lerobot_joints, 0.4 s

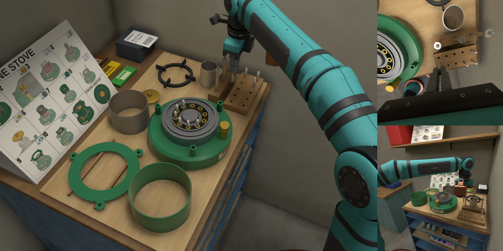R joints 60 6 86 0 87 135, 388 -571 176, 0 -1 -100, -25 -97 1, 6. Camera 366 248 827, 13 -64 -75, -98 -20 0
{"j1.pos": 60.2, "j2.pos": 5.7, "j3.pos": 86.3, "j4.pos": -0.2, "j5.pos": 87.4, "j6.pos": 134.6, "grip.pos": 6}

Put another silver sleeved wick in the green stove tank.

{"j1.pos": 50.8, "j2.pos": -1.5, "j3.pos": 92.0, "j4.pos": 0.1, "j5.pos": 89.2, "j6.pos": 143.9, "grip.pos": 0}
